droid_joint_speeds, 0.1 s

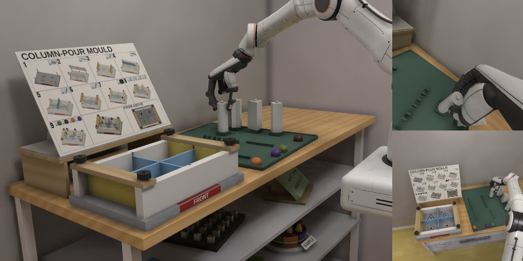R joints 28 50 58 14 48 -57, 813 -301 122, 0 0 -100, 100 2 0, 32, tips 22 40 176, 34 94 178, 9 91 178, -14 57 90, -30 56 80. Torso joints 572. Base. Camera -125 1073 426, 60 -77 -23, -79 -61 -4

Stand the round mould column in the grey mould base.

[-0.03, -0.14, 0.13, -0.03, 0.00, 0.05, 0.88, 0.000, 0.000, 0.000, 0.000, 0.000, 0.000, 0.000, 0.000, 0.000, 0.000, 0.000, 0.000, 0.000, 0.000, 0.000, 0.001, 0.000, 0.000, 0.00]
